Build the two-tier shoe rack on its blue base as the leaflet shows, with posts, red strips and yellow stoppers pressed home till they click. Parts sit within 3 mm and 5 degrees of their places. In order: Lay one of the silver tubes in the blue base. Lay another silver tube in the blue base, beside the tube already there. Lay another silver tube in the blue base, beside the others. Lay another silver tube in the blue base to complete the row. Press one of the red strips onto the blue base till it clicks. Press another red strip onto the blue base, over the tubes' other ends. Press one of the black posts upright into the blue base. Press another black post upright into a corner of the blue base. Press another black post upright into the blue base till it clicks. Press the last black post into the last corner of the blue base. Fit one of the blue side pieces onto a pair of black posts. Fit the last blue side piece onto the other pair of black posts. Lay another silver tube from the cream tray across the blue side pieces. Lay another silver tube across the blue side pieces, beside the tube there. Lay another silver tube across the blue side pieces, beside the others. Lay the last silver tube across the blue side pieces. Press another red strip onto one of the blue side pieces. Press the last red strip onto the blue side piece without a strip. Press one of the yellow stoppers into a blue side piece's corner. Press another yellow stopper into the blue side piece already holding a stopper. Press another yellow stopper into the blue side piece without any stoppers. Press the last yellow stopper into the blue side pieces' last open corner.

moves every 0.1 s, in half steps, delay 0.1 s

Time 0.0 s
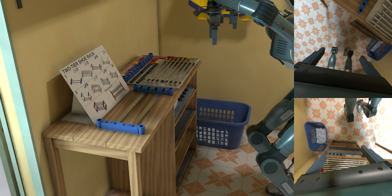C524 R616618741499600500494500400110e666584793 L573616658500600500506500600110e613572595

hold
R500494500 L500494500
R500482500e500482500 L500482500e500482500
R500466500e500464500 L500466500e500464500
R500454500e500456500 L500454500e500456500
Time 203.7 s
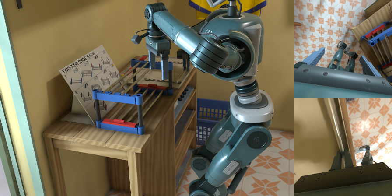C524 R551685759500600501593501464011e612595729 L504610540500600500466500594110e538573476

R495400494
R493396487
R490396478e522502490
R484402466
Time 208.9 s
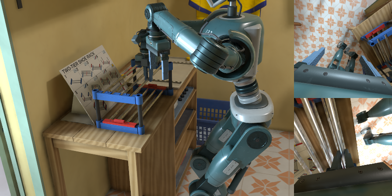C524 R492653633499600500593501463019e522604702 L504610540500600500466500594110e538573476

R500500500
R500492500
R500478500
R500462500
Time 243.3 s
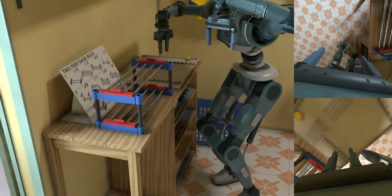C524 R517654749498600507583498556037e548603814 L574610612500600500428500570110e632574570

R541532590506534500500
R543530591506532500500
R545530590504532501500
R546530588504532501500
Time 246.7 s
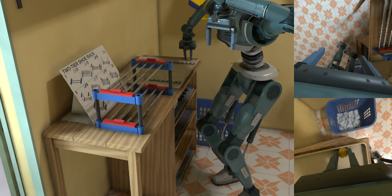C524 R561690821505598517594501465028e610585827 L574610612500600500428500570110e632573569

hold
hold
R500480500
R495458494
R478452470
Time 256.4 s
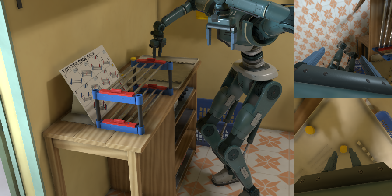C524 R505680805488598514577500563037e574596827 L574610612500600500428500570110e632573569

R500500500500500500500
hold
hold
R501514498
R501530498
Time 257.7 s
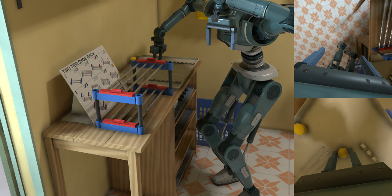C524 R505690805488598514577500563037e570599826 L574610612500600500428500570110e632573569

hold
hold
hold
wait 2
R501478498
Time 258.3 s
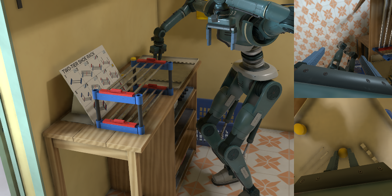C524 R505690805488598514577500563028e570599826 L574610612500600500428500570110e632573569

R503458490
R506450462
R511450432500498500500
R513452412500490500500
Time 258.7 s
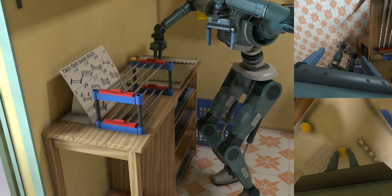C524 R506681800488598514577501563028e572597827 L574610612500600500428500570110e632573569

R515454404500482500500
R516458402500480500500
R515460400500480500500
R515462400499478497500
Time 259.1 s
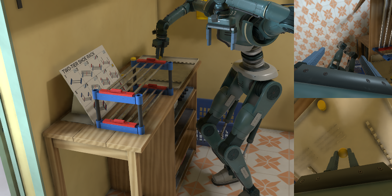C524 R510671778486598512569501573028e566600824 L574610612500600500428500570110e632573569

R517462398499478497500e439514473
R517462398500478500500e434512465
R515460400500478500500e428510456
R517462398500480500500
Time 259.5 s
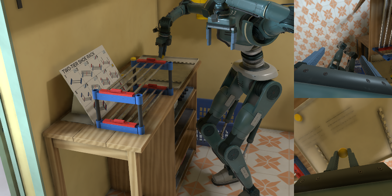C524 R514663756484598510555500583028e552603817 L574610612500600500428500570110e632573569

R515462398500480500500
R515462400498478499500
R515460398498478499500
R517462398500480500500
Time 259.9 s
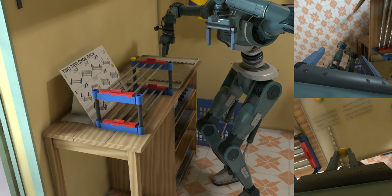C524 R518653730483598507539501592028e535604801 L574610612500600500428500570110e632573570

R517462400500480500500
R515460400498478499500e446482404
R517462400498478499500e455474404
R517464400500480500500e463458403 Le500502500
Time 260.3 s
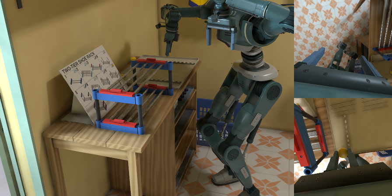C524 R521645710482598504526501597028e522600779 L574610612500600500428500570110e632573569

R514466408500480500500e474458410
R513470426500484500500
R509480450498490499500
R503490476
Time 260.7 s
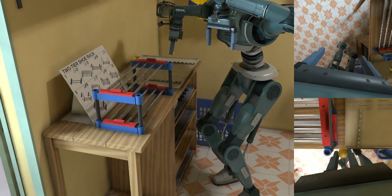C524 R524638692482598502513500599028e518594763 L574610612500600500428500570110e632573569

hold
hold
hold
hold
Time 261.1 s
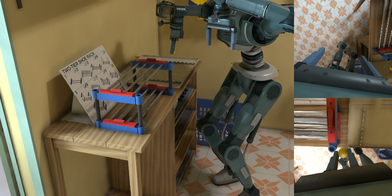C524 R524637690482598501512501599028e518594762 L574610612500600500428500570110e632573569

R492504479
R484506457
R481512452
R484520457500498500500
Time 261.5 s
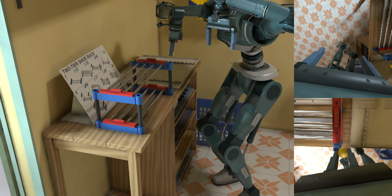C524 R522639683483598502512500599028e517594755 L574610612500600500428500570110e632573569

R491524476
R497526491
R499524497
R500520500
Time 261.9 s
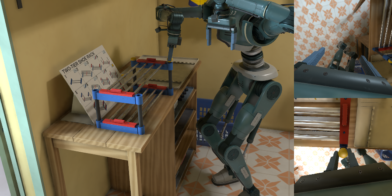C524 R520644680482598501511500599028e517597752 L574610612500600500428500570110e632573569

R499512502
R500504500
hold
R500500500
R500502500
R500512500
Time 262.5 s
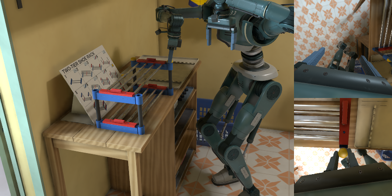C524 R520646680482598502511500599028e517598752 L574610612500600500428500570110e632573569

R500522500
R500530500
R500538500
R500540500
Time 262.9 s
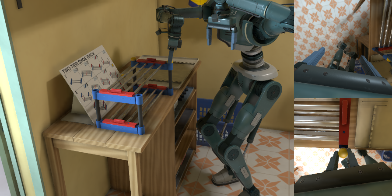C524 R521646680481598501511501599028e517599752 L574610612500600500428500570110e632573569

hold
hold
hold
R500524500
R500510500
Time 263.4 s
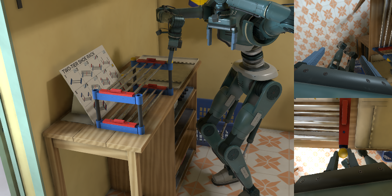C524 R521647680481598501511501599028e517599752 L574610612500600500428500570110e632573569

R500500500
R500494500
R500492500
hold
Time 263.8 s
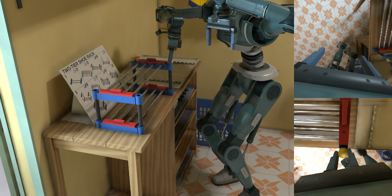C524 R521646680483598502511500599028e517599752 L574610612500600500428500570110e632573569

hold
hold
R500504500
R500508500500500500510
R500506500500500500509
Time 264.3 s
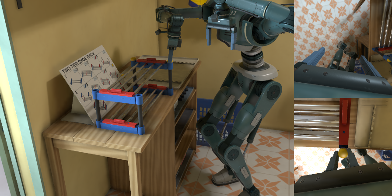C524 R520646680482598501511501599028e517599753 L574610612500600500428500570110e632573569

hold
hold
R500498500
R500480500
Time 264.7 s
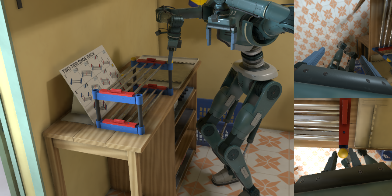C524 R520646680483598501511500599037e517599753 L574610612500600500428500570110e632573569

R498462506
R489456528e502470528
R478464556500502500500
R469486580500508500500
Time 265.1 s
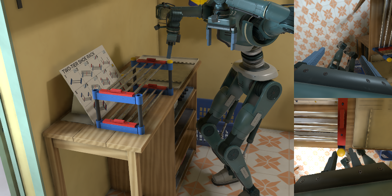C524 R518638686482598501512501599037e518594759 L574610612500600500428500570110e632574569

R464508594500512500500
R461522597500516500500
R462528595502518501500
R464534596502518501500
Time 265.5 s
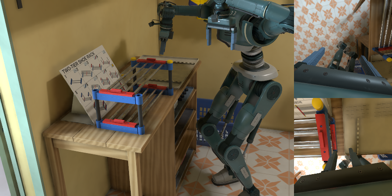C524 R510642707483598503523501597037e522597780 L574610612500600500428500570110e632573570

R464536594500518500500
R464536596500518500500
R464536594500518500500e546506573
R464536594502518501500
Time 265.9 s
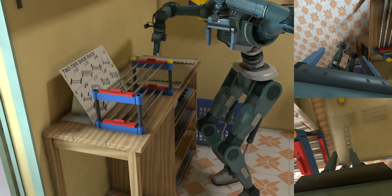C524 R502650728483598505536501593037e532600797 L574610612500600500428500570110e632573569

R462536593502518501500
R462536593500518500500
R464536594500518500500
R464536596500518500500
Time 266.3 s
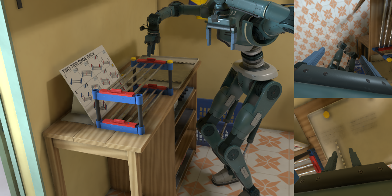C524 R492659752485598508550500586037e542602809 L574610612500600500428500570110e632573569

R464536594500518500500
R464536594500518500500
R462534593502518501500
R462536593502518501500
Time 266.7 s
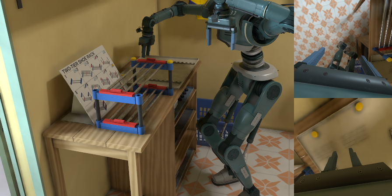C524 R485666770486598510560500580037e548603814 L574610612500600500428500570110e632573569

R464536594499518502500
R464536594499518502500
R464534594500518500500
R466534590502516501500e493502496
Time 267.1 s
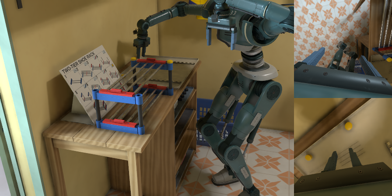C524 R477674792488599512571500571037e551604816 L574610612500600500428500570110e632573569

R467532584502516501500e490502493
R473524565499512502500
R482518545499508502500
R491508522
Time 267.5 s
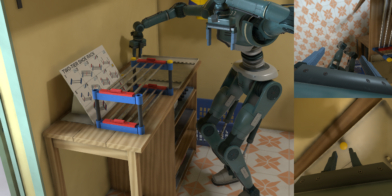C524 R471680807488598513577501564037e549605814 L574610612500600500428500570110e632573570

R496502505
R500500500
hold
R500502500
R501516498
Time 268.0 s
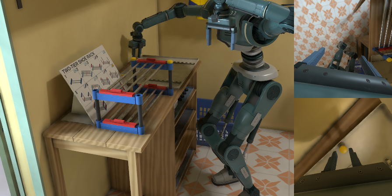C524 R471680807488598513577501563037e548606814 L574610612500600500428500570110e632573570

R501530498
R500534500
R500532500500502500500
R500528500
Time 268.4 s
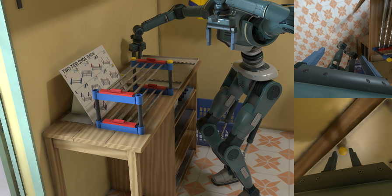C524 R471687807488598513578501563037e547608813 L574610612500600500428500570110e632573570

R500522500
R500512500
R500504500
hold
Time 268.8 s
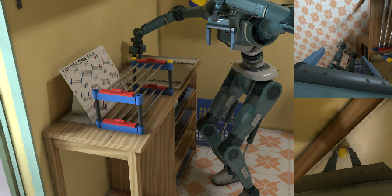C524 R471690807488598513578501563037e546609812 L574610612500600500428500570110e632573570

R500500500500500500483
hold
hold
hold
hold
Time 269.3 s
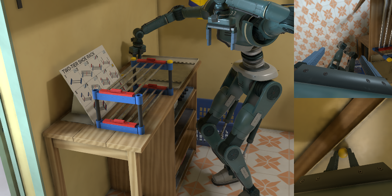C524 R471690807488598513578501563028e546609812 L574610612500600500428500570110e632573570

hold
R500484500
R500468500
R500454500
R500448500
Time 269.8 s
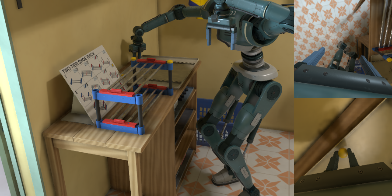C524 R471684807488598513578501563028e548607813 L574610612500600500428500570110e632573570

R500456500
R500470500
R500486500
R500496500
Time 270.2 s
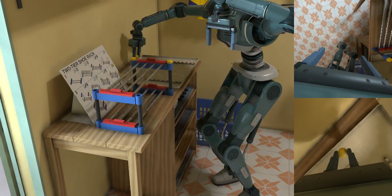C524 R471677807488598513578501563028e549605815 L574610612500600500428500570110e632573570

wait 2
B501501500
B503504500
B507509499
B510514498
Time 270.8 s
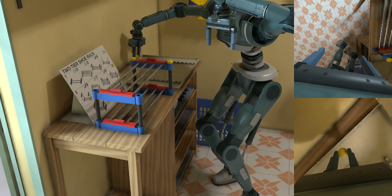C524 R471677806488598513578501563028e548605812 L573610611500600500428500570110e631573567

B514518498
B517521497
B519524497
B521528497
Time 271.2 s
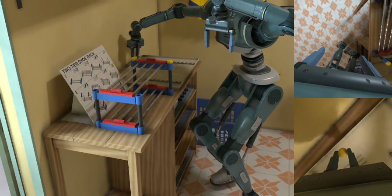C524 R468677797488598513578501562028e545605802 L569610601500600500429500570110e626573556

B524531496
B526533496
B527535496
B528536496
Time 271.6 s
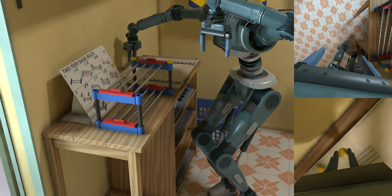C524 R463677782488598514579501561028e540605786 L561610585500600500430500571110e618573539

B528536495
B528536495
B528536496
B527535496
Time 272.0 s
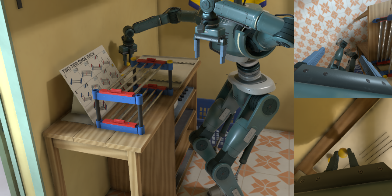C524 R457677765489598514580501560028e534605768 L553610567500600500431500572110e609573520

B526533496
B524531496
B522529496
B520526497
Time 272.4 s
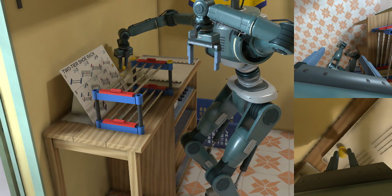C524 R451677750489598514581501559028e529605752 L544610550500600500432500573110e600573503

B517522498
B514518498
B511514498
B507510498
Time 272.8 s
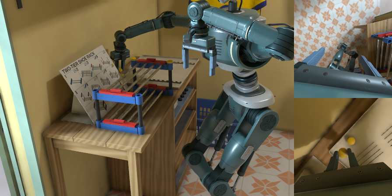C524 R447677740489598514581501559028e525605743 L539610540500600500432500574110e595573493

B504505499
hold
hold
hold
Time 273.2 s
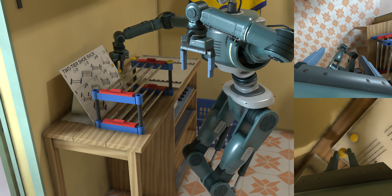C524 R447677738489598514581501558028e525605741 L538610538500600500432500574110e594573492

hold
hold
hold
R501476498
R501450496
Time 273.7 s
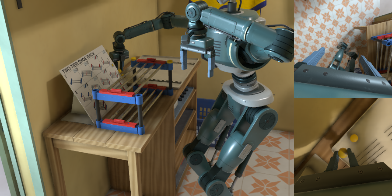C524 R447676738489598514581501558028e525605742 L538610538500600500432500574110e594573492

R504426489
R506412475
R507410456500496500500
R512418441500492500500
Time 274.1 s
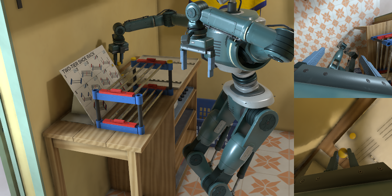C524 R448659734488598514581501559028e527601743 L538610538500600500432500574110e594573492

R516436423501486498500
R518454409501482498500
R518472401500480500500
R517486398498480499500e475494486
